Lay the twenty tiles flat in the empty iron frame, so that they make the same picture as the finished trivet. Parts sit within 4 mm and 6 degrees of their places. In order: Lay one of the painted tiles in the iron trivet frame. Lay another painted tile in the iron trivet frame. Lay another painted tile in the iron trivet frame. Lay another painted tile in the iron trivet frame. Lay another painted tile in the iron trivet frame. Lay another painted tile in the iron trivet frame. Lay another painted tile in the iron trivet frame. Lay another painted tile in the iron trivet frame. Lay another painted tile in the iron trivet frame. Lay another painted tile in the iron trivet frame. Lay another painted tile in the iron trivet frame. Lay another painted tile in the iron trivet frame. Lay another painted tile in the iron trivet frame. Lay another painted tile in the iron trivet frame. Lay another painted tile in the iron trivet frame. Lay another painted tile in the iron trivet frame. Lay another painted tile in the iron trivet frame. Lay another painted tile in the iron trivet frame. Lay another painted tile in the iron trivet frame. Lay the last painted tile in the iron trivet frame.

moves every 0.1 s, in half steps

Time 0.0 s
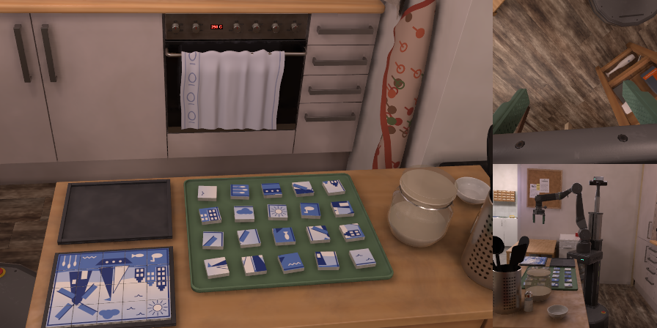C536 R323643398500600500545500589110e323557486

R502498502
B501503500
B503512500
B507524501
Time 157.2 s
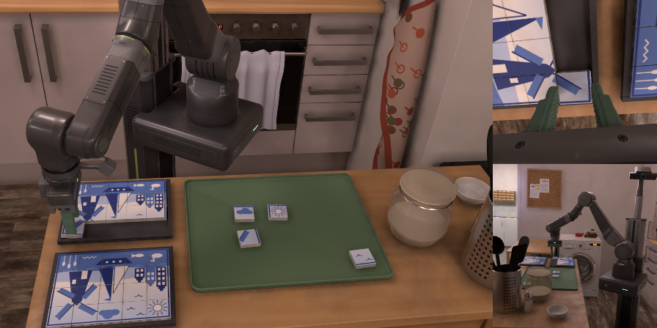C536 R422697458500600503513503401027e462582518

R502510502490500499475
R502510500
R500510500
R502506500
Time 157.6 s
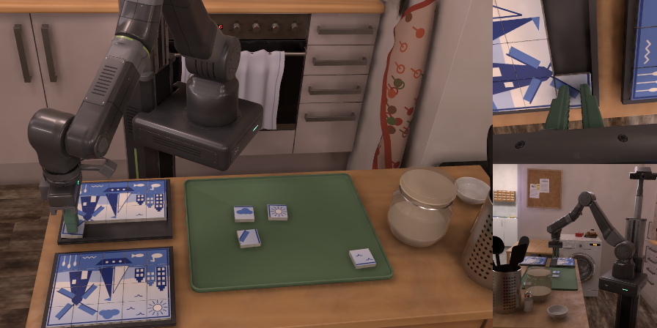C536 R422699458500600500513500401012e462582518

R502504502
R504504503
R506504503
hold
R506506503
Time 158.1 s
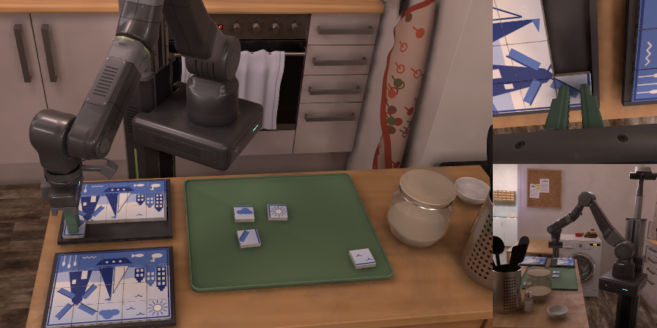C536 R423700458500600500513500401012e462582518

R504504503
R502498502
R502492502500500500540
R502482502500500500540
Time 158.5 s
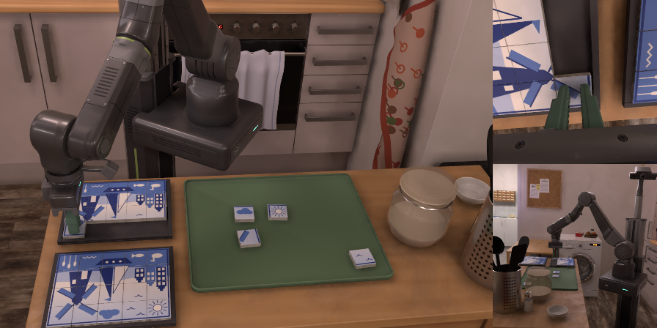C536 R423700458500600500513500401012e462582518

R502474502500500500540
R502482502500500500540
R500494500500500500538
hold
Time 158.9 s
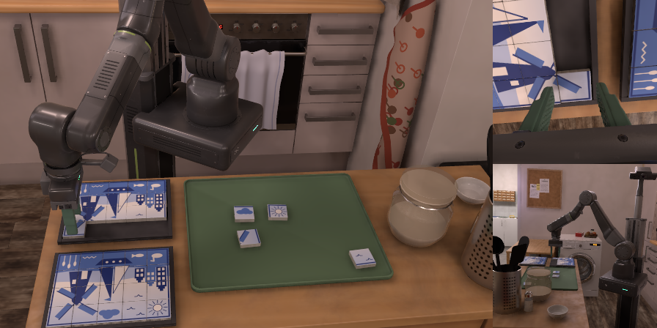C536 R423697459500600500513500401054e462580520

hold
R502498502
hold
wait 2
R514498502500488502500
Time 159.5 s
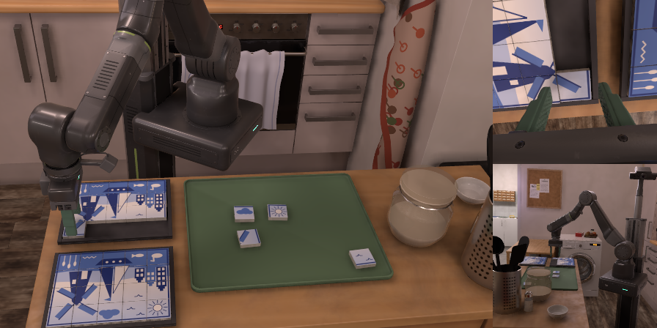C536 R423697459500600500514500401054e462580520

R528496502500474502500
R546494501500456500500
R561494499500440500500
R575496501500424500500
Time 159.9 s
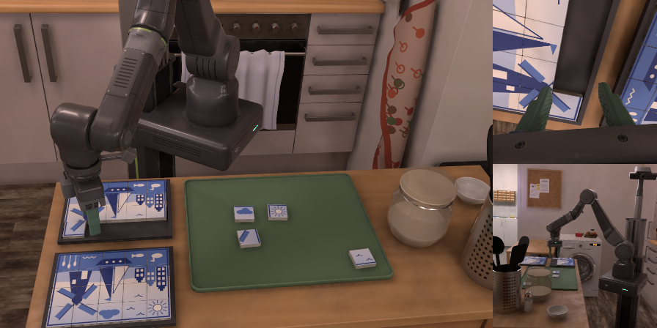C536 R434696458500600500550500414054e468578521

R587498502500412500500
R591498501500408500500
R591496501500408500500
R591498501500408500500
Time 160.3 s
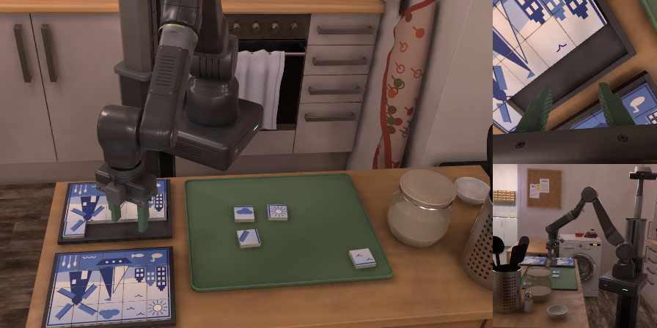C536 R454696459499600500594500467054e478575523

R591498501500408498500
R589498501500408498500
R589500501500408500500
R591500501500408500500
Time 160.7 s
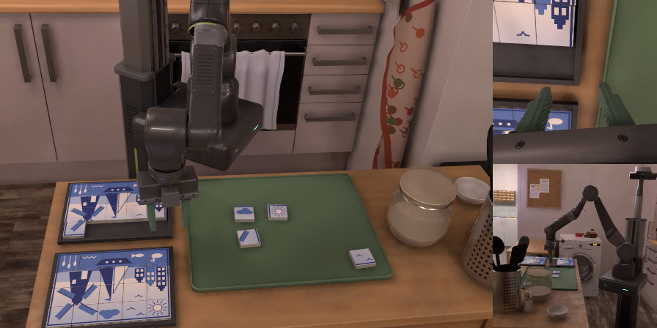C536 R474696458500600500593500536054e487573524

R591500501500408500500
R589500503500408500500
R589500503500408500500
R589500501500408498500
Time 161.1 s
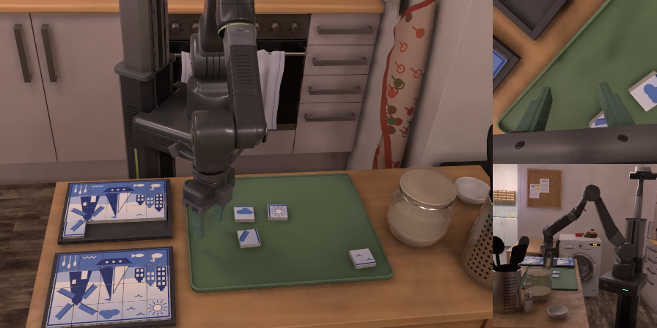C536 R494696459499600500547500588054e497573526

R587500500500410498500
R577500501500418500500
R566502501500430500500
R548502503500450498500
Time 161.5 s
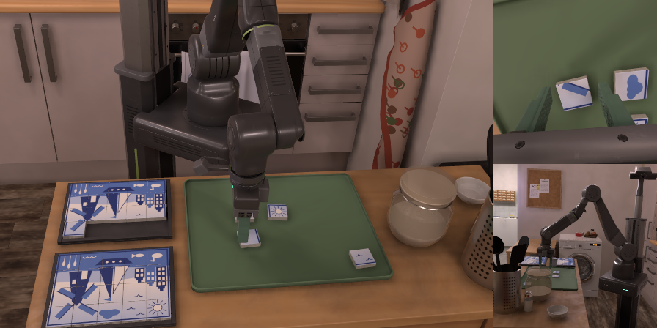C536 R510696458500600500491500600054e505574526

R530502502500468498500
R514500502500484500500
hold
hold
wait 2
